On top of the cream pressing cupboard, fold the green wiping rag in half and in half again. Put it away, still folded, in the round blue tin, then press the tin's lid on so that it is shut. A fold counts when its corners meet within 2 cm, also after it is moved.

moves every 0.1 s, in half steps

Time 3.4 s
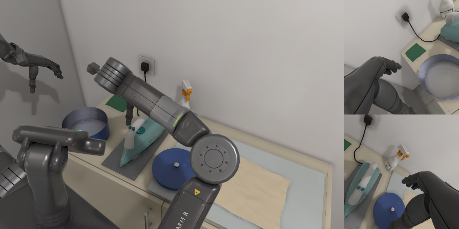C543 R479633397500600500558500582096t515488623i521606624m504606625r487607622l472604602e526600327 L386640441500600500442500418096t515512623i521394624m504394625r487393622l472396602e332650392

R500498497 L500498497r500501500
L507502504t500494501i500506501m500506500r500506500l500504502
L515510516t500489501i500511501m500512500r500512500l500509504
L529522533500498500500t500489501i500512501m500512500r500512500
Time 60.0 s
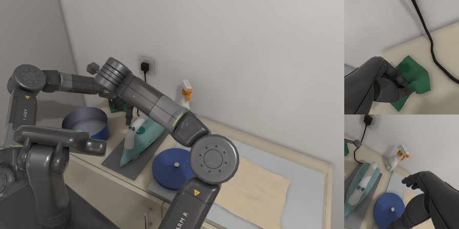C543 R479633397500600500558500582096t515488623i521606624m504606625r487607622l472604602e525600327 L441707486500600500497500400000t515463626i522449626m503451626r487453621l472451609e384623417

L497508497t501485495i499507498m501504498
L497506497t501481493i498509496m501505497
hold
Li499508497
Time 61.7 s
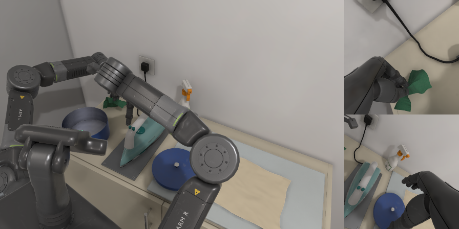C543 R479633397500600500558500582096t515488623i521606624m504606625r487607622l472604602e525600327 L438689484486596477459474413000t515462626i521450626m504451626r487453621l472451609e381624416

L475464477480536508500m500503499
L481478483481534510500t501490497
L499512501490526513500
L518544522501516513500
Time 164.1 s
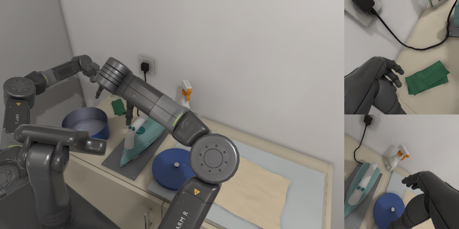C543 R479633397500600500558500582096t515488623i521606624m504606625r487607622l472604602e525600326 L430695496500600500413500452081t508523618i522415626m504439625r488445622l479460553e372637418

Li500514500
Li499513499
Li500513499
Li500508499
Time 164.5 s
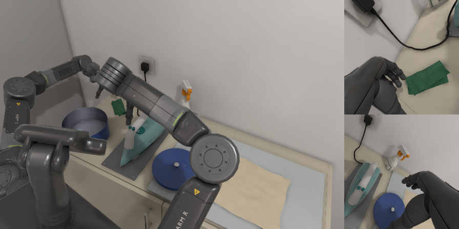C543 R479633397500600500558500582096t515488623i521606624m504606625r487607622l472604602e525600326 L430695496500600500413500452073t508523618i521430626m504439625r488445622l479460553e372637418

hold
hold
L503498494500494500500
L503498492500488500500
L506498486501478499500
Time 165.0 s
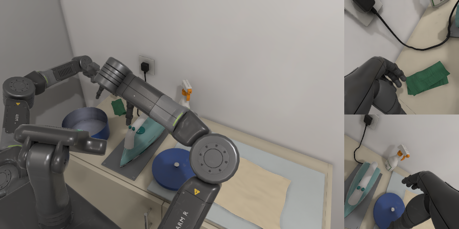C543 R479633397500600500558500582096t515488623i521606624m504606625r487607622l472604602e525600326 L431695496500600500414500449072t508523618i521433625m504439625r488445622l479460553e372637418

L506498483501472499500
L509496480500464500500
L509498478500460500500e495454483
L510498476499458499500
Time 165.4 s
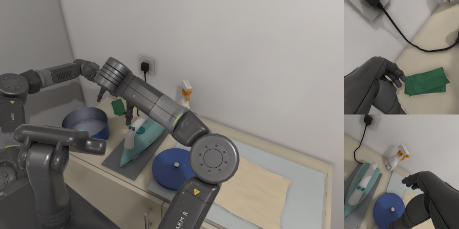C543 R479633397500600500558500582096t515488623i521606624m504606625r487607622l472604602e525600326 L432695493501600500427500431072t508523618i521433625m504439625r488445622l479460553e369631415

L510498476499458499500
L512498478499458499500
L512498478500458500500
L509500478499458499500e537448487
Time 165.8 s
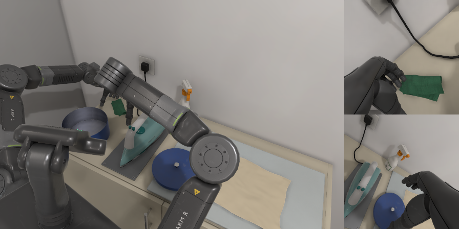C543 R479633397500600500558500582096t515488623i521606624m504606625r487607622l472604602e525600326 L434695489502600500445501416072t508523618i521433625m504439625r488445622l479460553e372620412

L509498478500460497500e536456488
L509500478500460497500e530468491
L510498479501460499500e530474493
L509498480500462500500e526484498
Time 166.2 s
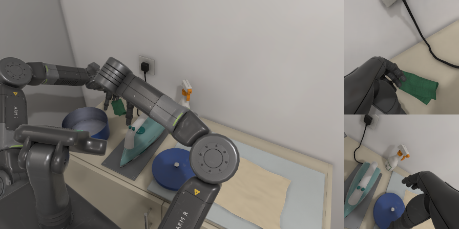C543 R479633397500600500558500582096t515488623i521606624m504606625r487607622l472604602e525600326 L436696485503600501472501404072t508523618i521433625m504439625r488445622l479460553e378613410

L509498480499464499500e520492500
L509498480499466499500e514500503
L509500480499466499500e508506506
L507498485500470500500e506512509
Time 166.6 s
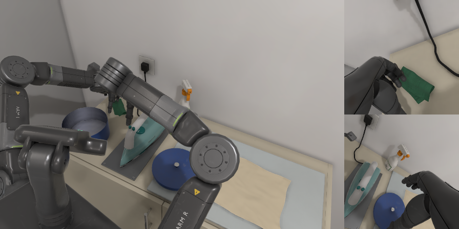C543 R479633397500600500558500582096t515488623i521606624m504606625r487607622l472604602e525600326 L437696482503600501495501400072t508523618i521433625m504439625r488445622l479460553e381612410

L506498483500472500500e503512509
L506498483500474500500e503514509
L506498486500474497500e501516510
L506500486499476499500e504516510
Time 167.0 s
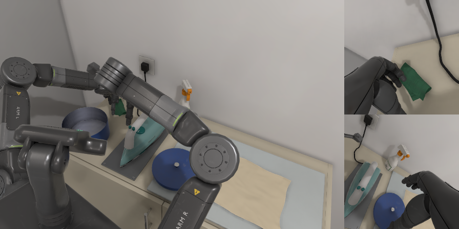C543 R479633397500600500558500582096t515488623i521606624m504606625r487607622l472604602e525600326 L438696480504600501513501401072t508523618i521433625m504439625r488445622l479460553e382614411

L504498487500478500500e507510507
L506498489500482500500e513508507
L504498490500484500500e507510507
L503500492500484500500e504512507
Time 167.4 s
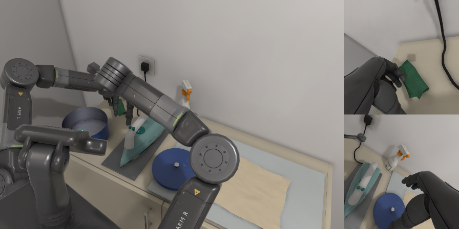C543 R479633397500600500558500582096t515488623i521606624m504606625r487607622l472604602e525600326 L439696478504600502526501403072t508523618i521433625m504439625r488445622l479460553e383615413

L503500492500486500500e504512507
L504500493500486500500e504512507
L503498494500488500500e504512507
L502500493500488500500
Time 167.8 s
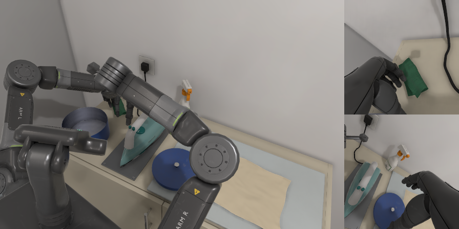C543 R479633397500600500558500582096t515488623i521606624m504606625r487607622l472604602e525600326 L440697477504600502534500406072t508523618i521433625m504439625r488445622l479460553e384618414

L500500494500490500500e501514507
L503498494500490500500e503516509
L501502496500490500500e500518508
L503508492
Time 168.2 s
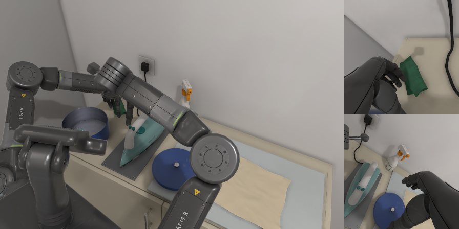C543 R479633397500600500558500582096t515488623i521606624m504606625r487607622l472604602e525600326 L440697476504600502541500409072t508523618i521433625m504439625r488445622l479460553e384620415

L502518490
L503522492
L501522496
L503514497
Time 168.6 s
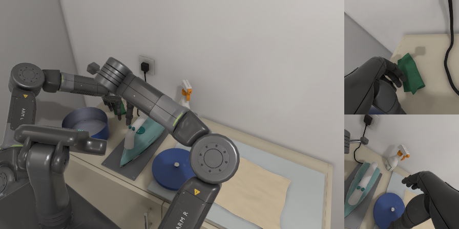C543 R479633397500600500558500582096t515488623i521606624m504606625r487607622l472604602e525600326 L440702475504600502542500409072t508523618i521433625m504439625r488445622l479460553e385622416

hold
L500498497
hold
hold
hold
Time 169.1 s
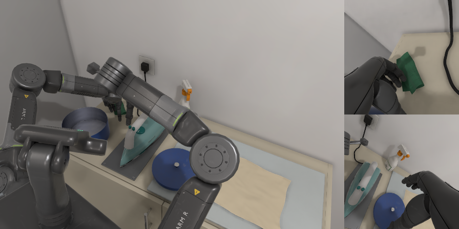C543 R479633397500600500558500582096t515488623i521606624m504606625r487607622l472604602e525600326 L440703475504600502542500409072t508523618i521433625m504439625r488445622l479460553e385622416

L501504496500500497500
L501510496501500496500
L501516496
L501516496
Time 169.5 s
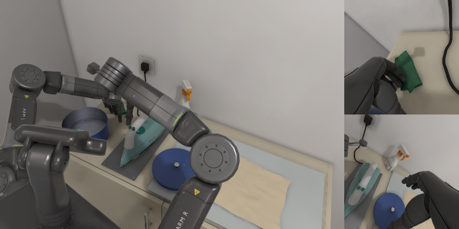C543 R479633397500600500558500582096t515488623i521606624m504606625r487607622l472604602e525600326 L440705475506600503542500409072t508523618i521433625m504439625r488445622l479460553e385623417

L501516496501500499500
L501514496
L500508497
hold
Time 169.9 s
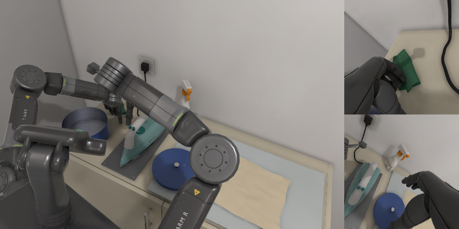C543 R479633397500600500558500582096t515488623i521606624m504606625r487607622l472604602e525600326 L441707475506600504542501409071t508523618i521433625m504440625r488445622l479460553e385624417

hold
hold
L499504496501500496500
L497504494503500492500
L497504494503500492500
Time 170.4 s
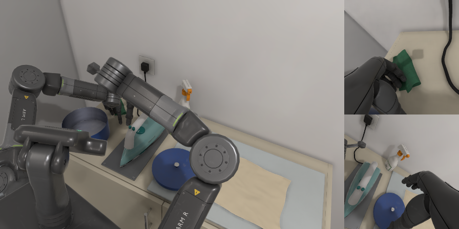C543 R479633397500600500558500582096t515488623i521606624m504606625r487607622l472604602e525600327 L441707475509599505542501409071t508523618i521433625m504441624r488445622l479460553e384624417

L499504496500500494500m500498502
Lm500496503
Lm500495503r499500499
hold
Li500490501m500494504
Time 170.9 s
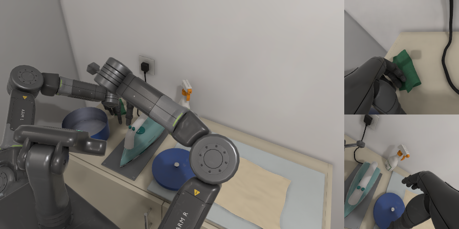C543 R479633397500600500558500582096t515488623i521606624m504606625r487607622l472604602e525600327 L440707475511599505542500409071t508523618i521433625m504440624r487445621l479460553e382624417

Li499486502m500493504
Li499486501
Li500487500m500491504
Li500489499m499491504
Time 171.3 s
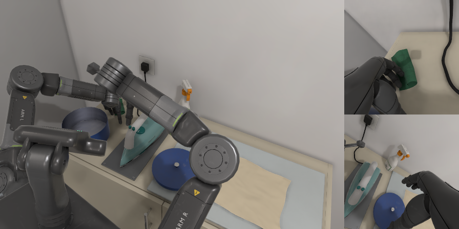C543 R479633397500600500558500582096t515488623i521606624m504606625r487607622l472604602e525600327 L440707475511599505542500409080t508523618i521415627m504440625r487445621l479460553e382624417

Li501489499m499490504
Li500493499m499489504
Lm499488504
hold
Lm500489503
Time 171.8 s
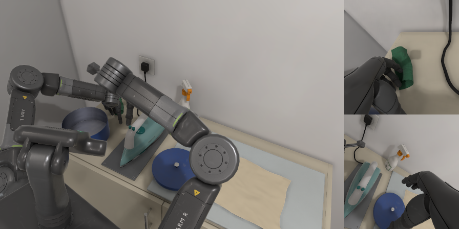C543 R479633397500600500558500582096t515488623i521606624m504606625r487607622l472604602e525600327 L441707475511599505542500409086t508523618i521406626m504437625r487445621l479460553e383624417

Lm501490503
Lm501492503
Lm501494503
L499504499m500497503
L500494497499500501500m500500502
L500478497497500506500m499501502
L499464496496500507500m498502501
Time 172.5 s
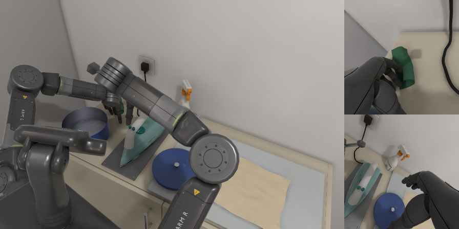C543 R479633397500600500558500582096t515488623i521606624m504606625r487607622l472604602e525600327 L440706475509599504542500409086t508523618i521406626m504438627r487445621l479460553e383624417

L499450496496500510500m499502499
L494448491496500510500
L493448490496500510500m501500499
L492456491497500508500
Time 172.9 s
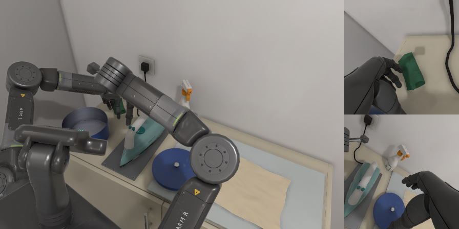C543 R479633397500600500558500582096t515488623i521606624m504606625r487607622l472604602e525600326 L439697474503600501542500409084t508523618i521406626m504440626r487445621l479460553e383619415

L493464493497500508500e496494496
L494478494e496504501
hold
hold
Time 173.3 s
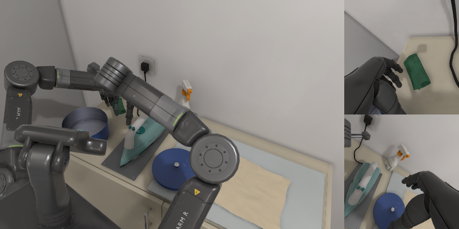C543 R479633397500600500558500582096t515488623i521606624m504606625r487607622l472604602e525600326 L438692473500600500542500409085t508523618i521406626m504440626r487445621l479460553e382619414

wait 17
Lm500499500
Lt502498501i500497500m500492501r500497502l500501501
Lt504494504i500492500m500484503r500483504l502505514
Lt506491505i500492500m500470502r500466504l501497540
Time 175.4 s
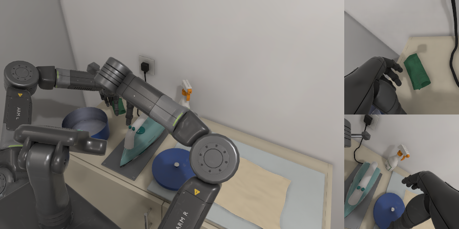C543 R479633397500600500558500582096t515488623i521606624m504606625r487607622l472604602e525600326 L438693473500600500542500409088t509521619i521402626m504432627r487440623l480462556e382619414

Lt506491504i500492499m500468500r501464501l496465553
Lm500471497r501467497l492433535
Li500497499r501480496l494443512
Lr500487497l495468495
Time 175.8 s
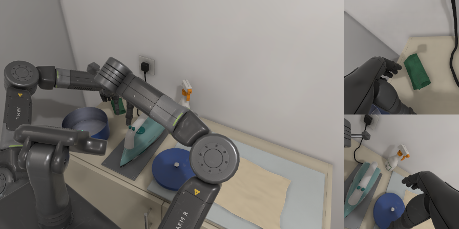C543 R479633397500600500558500582096t515488623i521606624m504606625r487607622l472604602e525600326 L438693473500600500542500409096t515512623i521396625m504397626r488399623l474407608e382619414

Lm500497499l498489495
Ll499494497
hold
L501498499t500491501i500503501m500503500r500503500l500503502
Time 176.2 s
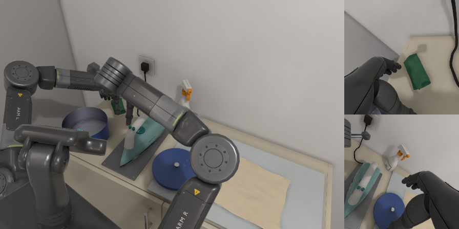C543 R479633397500600500558500582096t515488623i521606624m504606625r487607622l472604602e525600326 L438693473500600500542500409096t515512623i521394624m504394625r488393622l472396603e382619414

L504500504t500486501i500509501m500509500r500509500l500508504
L508502511t500484501i500511501m500512500r500512500l500509504
L511504517t500486500i500512500m500512500r500512500l500508504
L510504519t500486500i500511500m500512500r500512500l500507503
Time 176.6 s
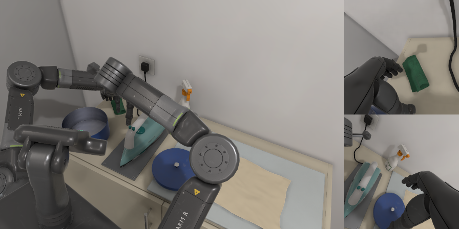C543 R479633397500600500558500582096t515488623i521606624m504606625r487607622l472604602e525600326 L439693476500600500542500409074t516495624i521406625m504405625r488405622l472405607e384619415

L510504519t499486500i500512500m500512500r500512500l501510502
L508504517t500488500i500512500m500512500r500512500l501514501
L510504519t500495500i500512500m500512500r500512500l500512500
L510504519t500498500i500510500m500511500r500511500l500509500
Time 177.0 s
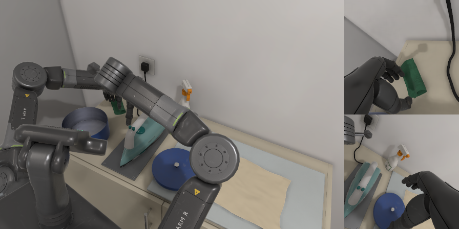C543 R479633397500600500558500582096t515488623i521606624m504606625r487607622l472604602e525600326 L441695480500600500542500409045t515481624i521421625m504420625r488420622l473420609e387621416

L510504519t500499500i500505500m500505500r500505500
L508502517t500498500i500503500m500504500r500504500
L508504517i500502500m500501500l500501500
L508504517t501488498i500508499m500504499
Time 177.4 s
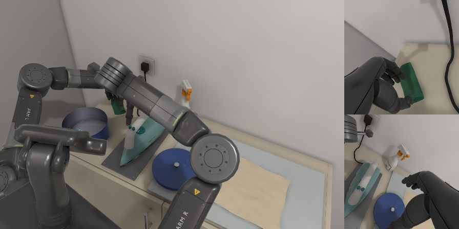C543 R479633397500600500558500582096t515488623i521606624m504606625r487607622l472604602e525600326 L442696483500600500542500409037t515480624i521427625m504427625r488427622l473425609e391623417

L510504519t500498500i500502500m500501500
L510504516t500501500i500499500
hold
hold
